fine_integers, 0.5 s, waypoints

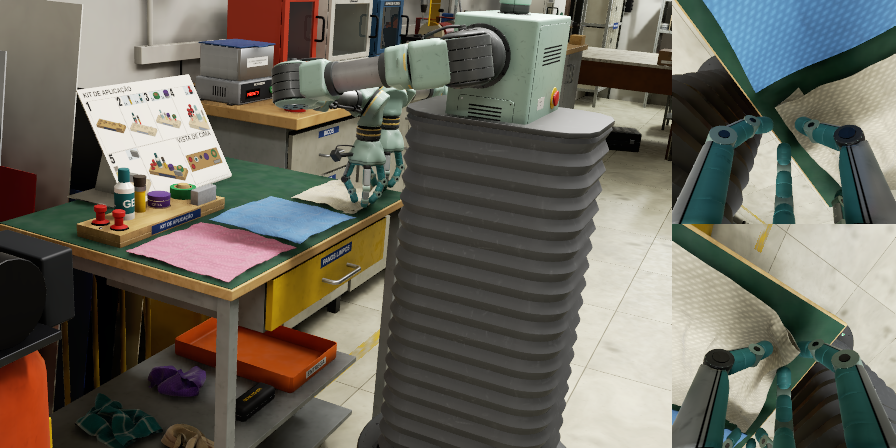R 377 -197 836, 0 0 -100, -100 0 0, 30, tips 0 -23 147, 20 12 147, -20 11 147. L 345 -17 839, -1 0 -100, 100 0 -1, 30, tips 0 23 147, 20 -12 147, -20 -12 147. Base. Camera -467 1701 1382, 44 -85 -31, -88 -47 6
37709,-19745,83583,22188,-22201,-1,3014,0,-2326,14692,1972,1158,14657,-2003,1146,14667,34505,-1736,83863,-22174,-22165,52,3015,0,2319,14678,1965,-1158,14698,-2016,-1155,14677,0,0,0

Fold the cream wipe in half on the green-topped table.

40419,-20280,85989,22184,-22196,-3,2985,0,-2302,14646,1983,1165,14652,-1977,1117,14654,38621,-2141,86041,-22257,-22235,47,2999,0,2291,14645,2012,-1227,14696,-2029,-1201,14680,1,-16,0
